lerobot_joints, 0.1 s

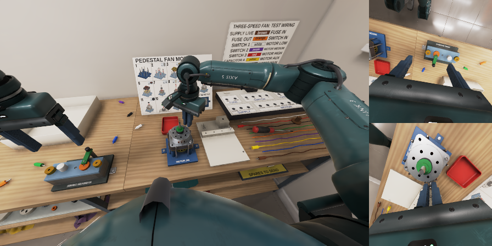R joints 92 28 -90 99 -88 91 -65, 453 -84 126, 0 0 -100, 70 71 0, 8. L joints 108 68 -84 127 109 -103 62, 333 261 231, 1 -1 -100, -1 100 -1, 88. Torso joints 383. Base. Head -10 45. Camera 109 -13 474, 70 -12 -71, -17 -99 0
{"right_j1.pos": 92.4, "right_j2.pos": 28.5, "right_j3.pos": -90.1, "right_j4.pos": 98.6, "right_j5.pos": -87.9, "right_j6.pos": 90.6, "right_j7.pos": -65.2, "right_grip.pos": 7, "left_j1.pos": 108.2, "left_j2.pos": 67.8, "left_j3.pos": -84.4, "left_j4.pos": 126.8, "left_j5.pos": 109.3, "left_j6.pos": -103.0, "left_j7.pos": 62.1, "left_grip.pos": 80, "t1.pos": 383.4, "forward.pos": 0.0, "left.pos": 0.0, "turn_left.pos": 0.0, "pan.pos": -9.5, "tilt.pos": 45.0}

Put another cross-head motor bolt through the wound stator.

{"right_j1.pos": 91.8, "right_j2.pos": 28.5, "right_j3.pos": -90.5, "right_j4.pos": 98.6, "right_j5.pos": -88.5, "right_j6.pos": 90.1, "right_j7.pos": -65.2, "right_grip.pos": 5, "left_j1.pos": 108.2, "left_j2.pos": 67.8, "left_j3.pos": -84.4, "left_j4.pos": 126.8, "left_j5.pos": 109.3, "left_j6.pos": -103.0, "left_j7.pos": 62.1, "left_grip.pos": 80, "t1.pos": 383.4, "forward.pos": -0.2, "left.pos": -0.1, "turn_left.pos": 0.0, "pan.pos": -9.4, "tilt.pos": 45.0}
